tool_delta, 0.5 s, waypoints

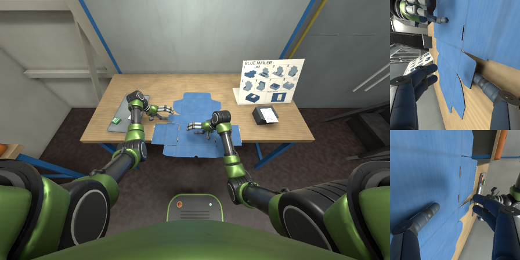R -15 709 440, -84 53 12, -54 -84 -10, 62, tips 0 -38 145, 12 41 146, -12 41 146. L -176 707 563, 90 44 3, -44 90 0, 65, tips 0 41 145, 12 -41 147, -12 -41 147. Base. Head 0 58. Camera 1556, 0 85 53, 100 0 0

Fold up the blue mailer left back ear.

R500498502501499500510t500491500i500501501m500501501 L501453511500499499505t500505501i500499499m500499499 B500500500
